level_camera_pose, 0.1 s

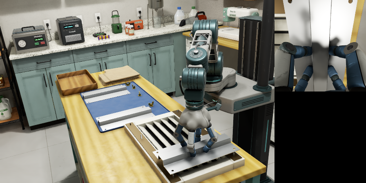R 158 569 836, 0 100 0, -40 0 -92, 53, tips 0 -35 156, 36 0 157, 0 36 157, -36 0 157. Base. Camera 650, -3 37 93, 100 9 0
R539642459500600500460500408053t500500500i500500500m500500500r500500500 B500500500

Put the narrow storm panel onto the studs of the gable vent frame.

R539643459500600500460499408038t500529486i453501471m501453471r545501473
